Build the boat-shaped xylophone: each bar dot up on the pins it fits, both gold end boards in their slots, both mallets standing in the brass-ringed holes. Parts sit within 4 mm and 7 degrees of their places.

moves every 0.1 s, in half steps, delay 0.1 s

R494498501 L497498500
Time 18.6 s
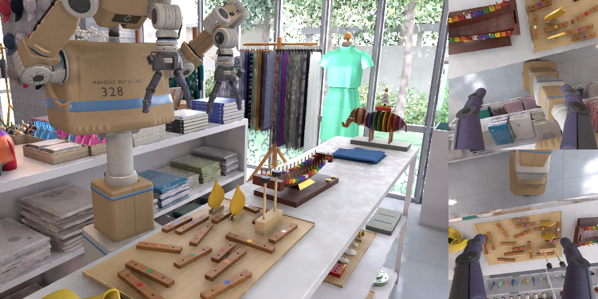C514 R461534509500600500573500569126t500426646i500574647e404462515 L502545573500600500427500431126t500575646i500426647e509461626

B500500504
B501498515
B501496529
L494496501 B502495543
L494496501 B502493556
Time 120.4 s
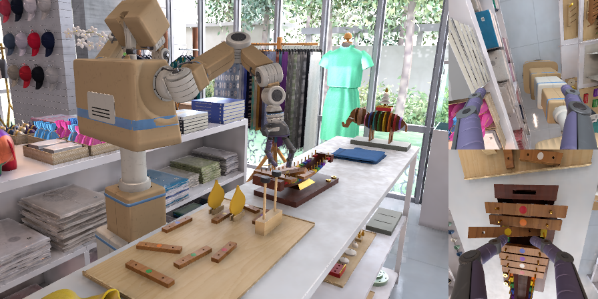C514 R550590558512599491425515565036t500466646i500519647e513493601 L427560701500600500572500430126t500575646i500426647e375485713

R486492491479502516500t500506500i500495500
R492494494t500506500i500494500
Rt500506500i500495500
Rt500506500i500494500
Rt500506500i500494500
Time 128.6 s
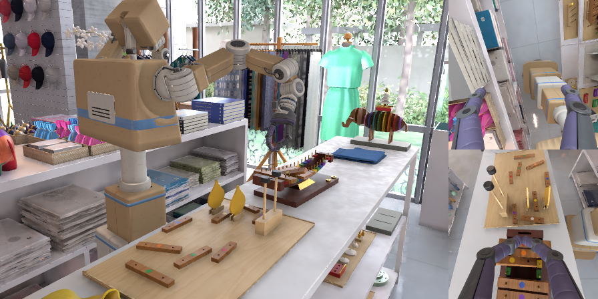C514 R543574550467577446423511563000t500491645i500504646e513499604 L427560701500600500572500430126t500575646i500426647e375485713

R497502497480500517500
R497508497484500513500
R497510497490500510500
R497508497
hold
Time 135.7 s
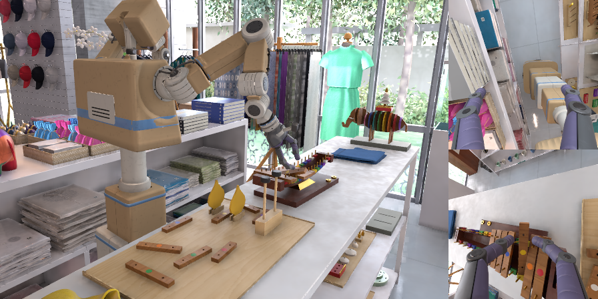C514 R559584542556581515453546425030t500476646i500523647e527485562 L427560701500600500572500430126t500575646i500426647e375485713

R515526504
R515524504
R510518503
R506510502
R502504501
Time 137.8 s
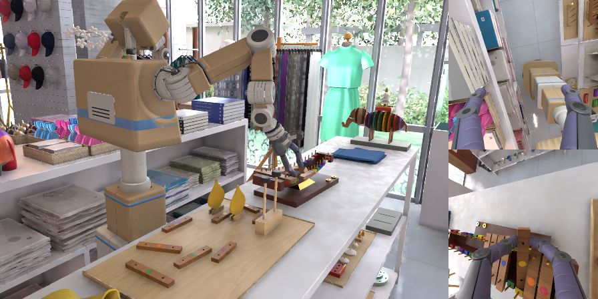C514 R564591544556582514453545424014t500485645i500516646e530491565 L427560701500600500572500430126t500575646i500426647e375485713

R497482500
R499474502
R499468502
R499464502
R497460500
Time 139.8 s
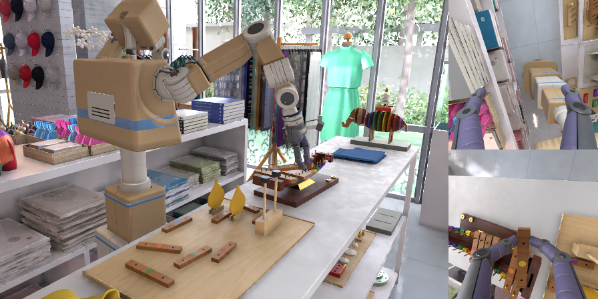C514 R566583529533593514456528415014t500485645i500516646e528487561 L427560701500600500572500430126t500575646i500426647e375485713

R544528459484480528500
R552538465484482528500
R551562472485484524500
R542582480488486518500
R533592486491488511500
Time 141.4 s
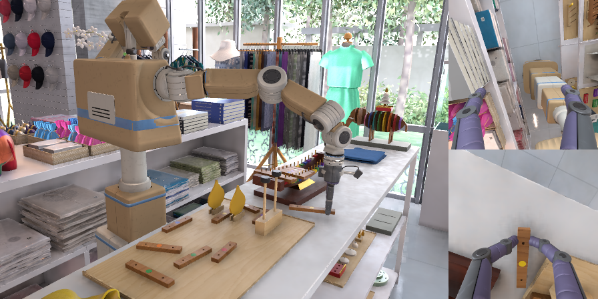C514 R582615516497600500472499404014t500485645i500516646e537521539 L427560701500600500572500430126t500575646i500426647e375485713

R497508500
R496508499
R494508501
R494506501
R497504500
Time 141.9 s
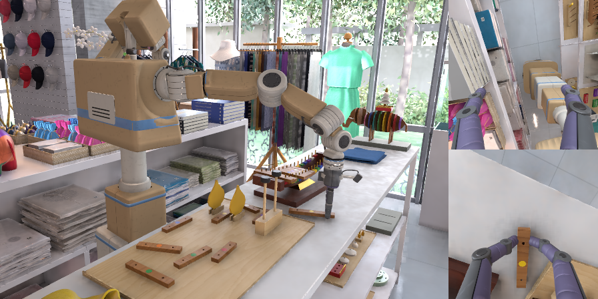C514 R582618516497600500472499404014t500485645i500516646e537524538 L427560701500600500572500430126t500575646i500426647e375485713

R497502500
R496502499
R496496499
hold
hold
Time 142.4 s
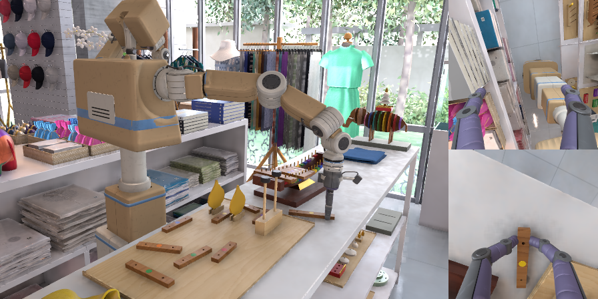C514 R582619516498600500472499404014t500485645i500516646e537525538 L427560701500600500572500430126t500575646i500426647e375485713

hold
R496496502
hold
Rt500515494i500477490
Rt500503499i500496499
R494498501t500498500i500501500
R496498499t500496500i500503500
R496496499i500503500
Ri500503500
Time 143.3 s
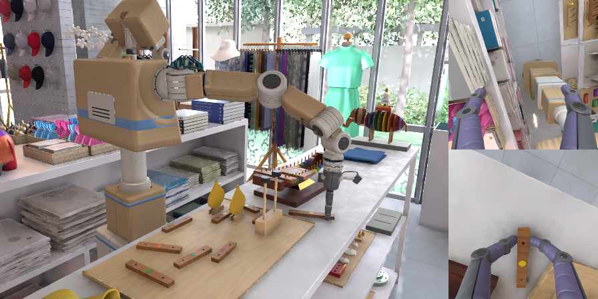C514 R582619516498600500472499404019t500482645i500518646e537525538 L427560701500600500572500430126t500575646i500426647e375485713

R496490502t500498500
R496476502t500499500
R496458502t500499500i500501500
R494436501t500499500i500501500
R494436501500506500500
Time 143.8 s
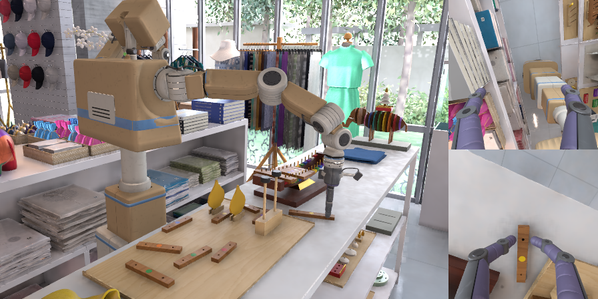C514 R583615516498600500472499404024t500480645i500520646e537521539 L427560701500600500572500430126t500575646i500426647e375485713

R490464502498516499500
R490494502498520499500
R492508501498518499500
R494508501498512499500t500499500
R494502501
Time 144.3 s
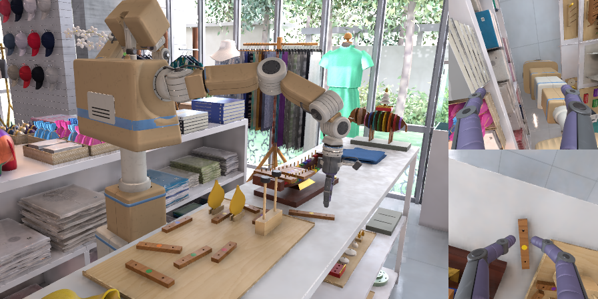C514 R581609516499600499461499408026t500479646i500521646e537515542 L427560701500600500572500430126t500575646i500426647e375485713

hold
R496496499501500498500
hold
hold
R496492502500506500500t500490500i500511500
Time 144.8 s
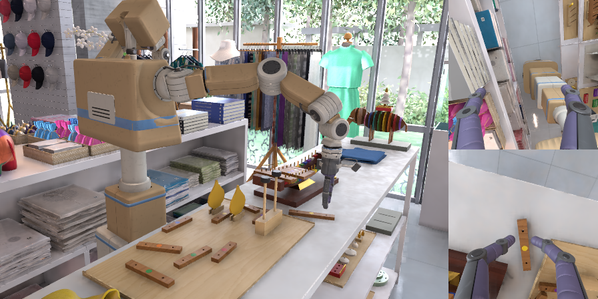C514 R581609516499600499458499409026t500478646i500521646e537515543 L427560701500600500572500430126t500575646i500426647e375485713

R493484502498514499500t500478500i500522500
R490478502498522496500t500468500i500533500
R487474503498528496500t500462500i500538500
R486472504497532497500t500465499i500540497
R486472504497536497500t500469493i500534491
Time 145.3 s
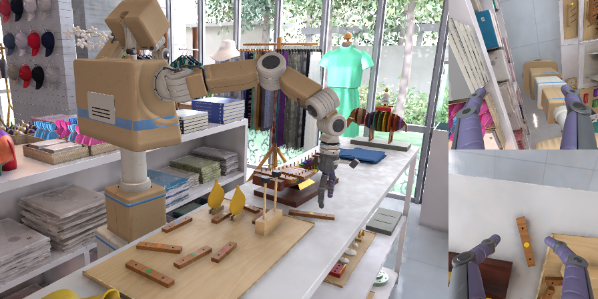C514 R580606517501600499445499416089t500446647i500552648e537511546 L427560701500600500572500430126t500575646i500426647e375485713

R486476504497538497500t500481493
R487480503497538497500t500489494
R487484503495538496500t500494497
R486486504495538496500
R486490504497538497500t500501500i500501500
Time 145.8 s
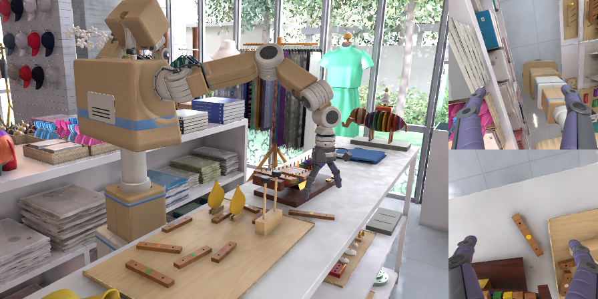C514 R578601518503600495421499439126t500413639i500585639e536504552 L427560701500600500572500430126t500575646i500426647e375485713

R487494503497536497500t500502500
R487498503496538499500
R488500505494538498500
R488504505494538498500
R486506504496536499500
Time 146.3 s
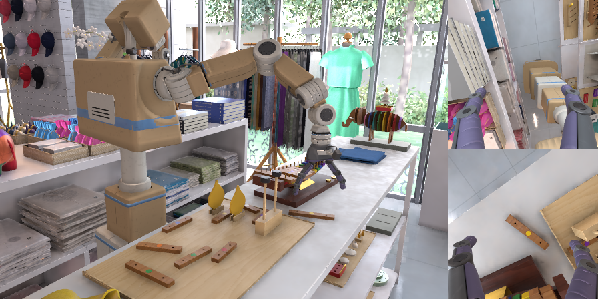C514 R575600518502600491406499467126t500414639i500586639e535500556 L427560701500600500572500430126t500575646i500426647e375485713

R487508503496538499500e499496502
R487508503496538499500
R487508503494536501500
R488508505494536501500
R489512504494534501500
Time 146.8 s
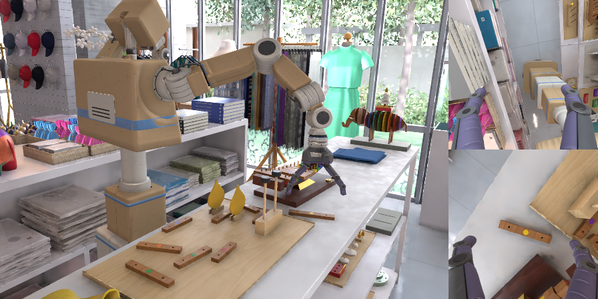C514 R572603519499599486400499504126t500414639i500586639e535500557 L427560701500600500572500430126t500575646i500426647e375485713

R489516501496530499500
R492524501497522500500
R493528502500512500500
R496518499500506500500
hold
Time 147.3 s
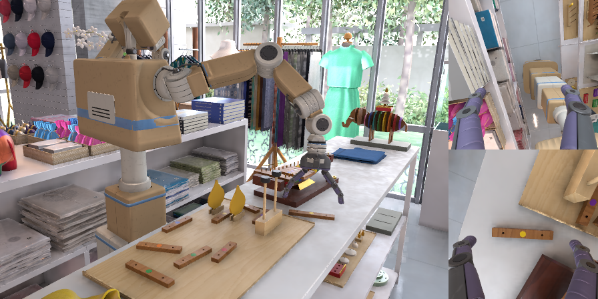C514 R571608520495598483404500527126t500414639i500586639e536504557 L427560701500600500572500430126t500575646i500426647e375485713

R497496500
R496496502
R496498502
R499510502
R499522502
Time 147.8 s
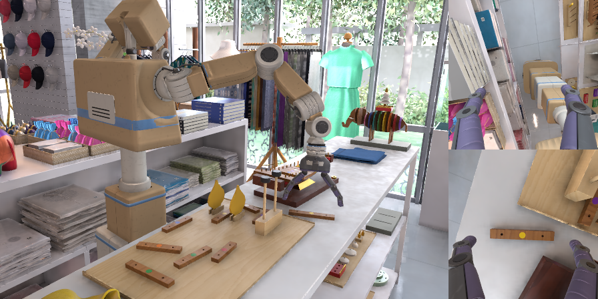C514 R570610520495598483404500528126t500414639i500586639e536504557 L427560701500600500572500430126t500575646i500426647e375485713

R497532500
R496534499
R497530500
R497522500
R497510500498500499500
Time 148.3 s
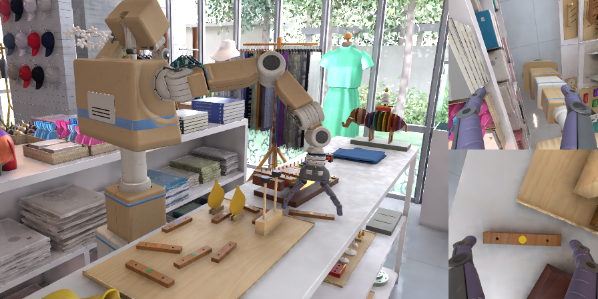C514 R571618520495598483404499528126t500414639i500586639e538511556 L427560701500600500572500430126t500575646i500426647e375485713

hold
hold
hold
Rt500504503i500495504
hold
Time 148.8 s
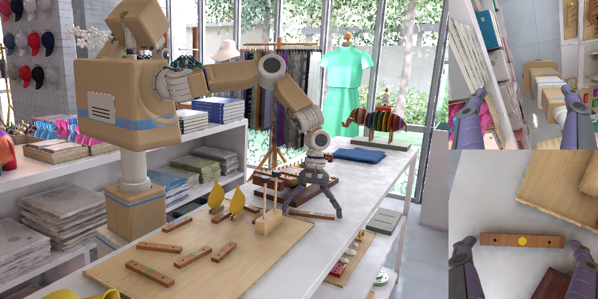C514 R571621520495598483404500528126t500414639i500586639e538512556 L427560701500600500572500430126t500575646i500426647e375485713

Ri500494504
Rt500504503i500493504
Rt500504502i500492504
Rt500504502i500493503
Rt500504502i500493502
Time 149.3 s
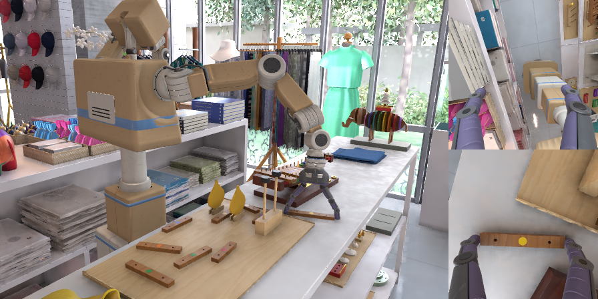C514 R571621520495598483404500528126t500419643i500579644e538512556 L427560701500600500572500430126t500575646i500426647e375485713

Rt500501501i500494503
Rt500506502i500487504
Rt500511503i500481506
Rt500511504i500481506
R497494500t500512505i500480507
R497490500
R497480500i500480506
R497472500
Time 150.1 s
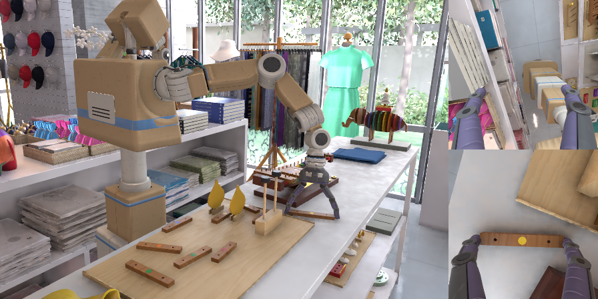C514 R571620520495598483404500528126t500421643i500575646e538512556 L427560701500600500572500430126t500575646i500426647e375485713

R497478500
R496490499
hold
Ri500482505
R497494500
R496478502500502500500
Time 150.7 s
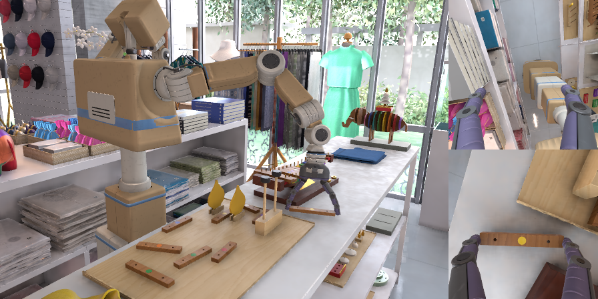C514 R571617520495598483404500528126t500420643i500575646e537509557 L427560701500600500572500430126t500575646i500426647e375485713

R495456506
R491428511500502500500
R490408515500504500500
R484394526500510500500
R478398539499514502500
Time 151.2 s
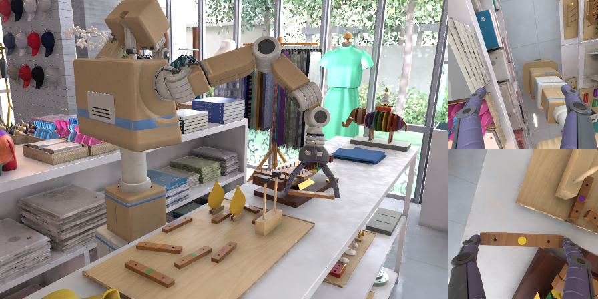C514 R569601523495598483405500531126t500420643i500575646e534498560 L427560701500600500572500430126t500575646i500426647e375485713

R466414563499520502500t500514505i500483505e455428538
R455442582500526503500e456442544
R449472596500530503500e461460551
R447494599500532503500
R449510596500530503500
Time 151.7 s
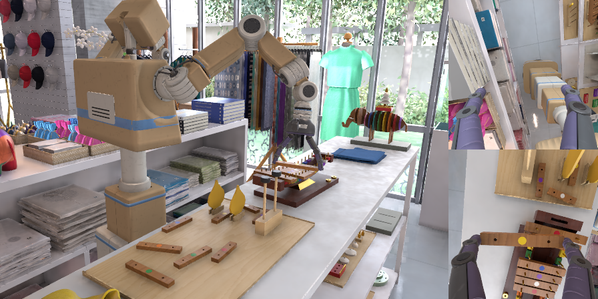C514 R560585542491598484414500551126t500421644i500575646e523481571 L427560701500600500572500430126t500575646i500426647e375485713

R455518582500526503500
R467526559502520501500e494516542
R480528530500512500500e503526537
R490518512e506522521
R497504503
